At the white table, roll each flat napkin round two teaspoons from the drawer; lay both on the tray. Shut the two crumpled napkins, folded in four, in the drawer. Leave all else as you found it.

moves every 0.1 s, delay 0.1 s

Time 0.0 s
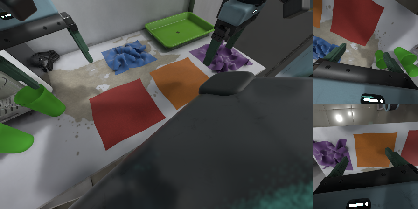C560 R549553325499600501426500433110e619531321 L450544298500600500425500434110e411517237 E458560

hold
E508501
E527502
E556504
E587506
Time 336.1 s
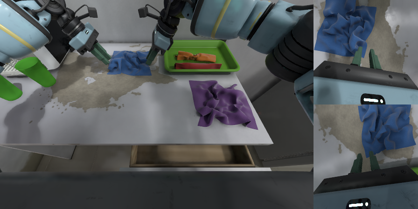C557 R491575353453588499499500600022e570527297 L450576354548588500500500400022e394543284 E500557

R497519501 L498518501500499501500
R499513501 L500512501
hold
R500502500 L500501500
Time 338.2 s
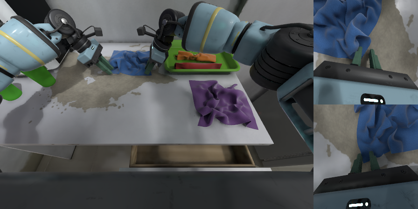C557 R490587354454589500499500600022e567533298 L449588355547588500500500400022e394547283 E500557

R500502501 L500500504
hold
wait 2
L500501500
hold
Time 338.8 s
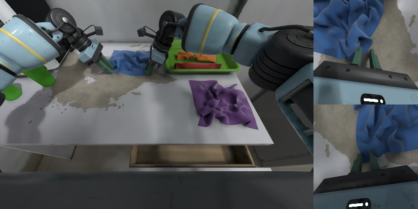C557 R490588354454589500499500600022e567533298 L449588356547588500500500400022e395547284 E500557

L500502500
L500502500
L500502500
L500502500
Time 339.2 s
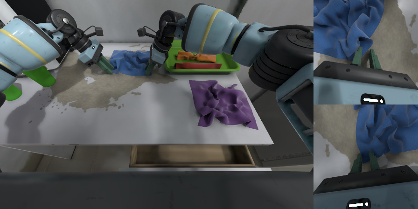C557 R490588354454589500499500600022e567533298 L449588356547588500500500400022e395547284 E500557

L500502500
L500502500
L500502499
L499502497
L498502494
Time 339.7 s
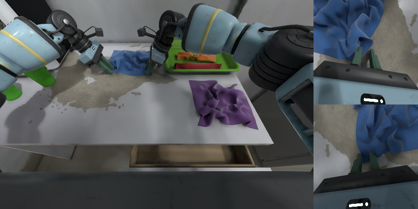C557 R490588355454589500499500600022e567533298 L449589356547588500500500400022e395547284 E500557

L497502492
L496502490
L495502488
L494502487
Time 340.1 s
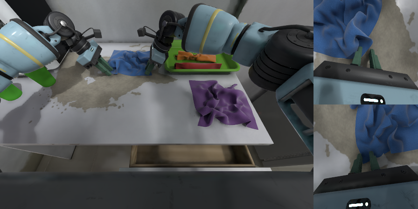C557 R490588355454589500499500600022e567533298 L448589352547588501500501400022e390548280 E500557

L495502488
L497502491
L498502493
L498502496
